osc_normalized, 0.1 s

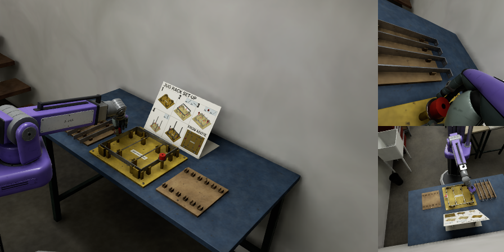R 550 310 73, 0 -1 -100, 43 91 -1, 40, tips 15 20 121, 20 75 124, 4 75 123, -13 75 119, -28 76 107. Base. Camera -5 -1280 1105, 46 73 -50, 87 -49 9

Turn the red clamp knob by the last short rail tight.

[0.003, 0.002, -0.002, -0.001, 0.001, 0.305, 0.16, 0.000, 0.000, 0.000, 0.004, -0.004, -0.006, 0.000, 0.000, 0.000, 0.000, 0.000, 0.000, 0.000, 0.000, 0.000, 0.000, 0.000, 0.000]
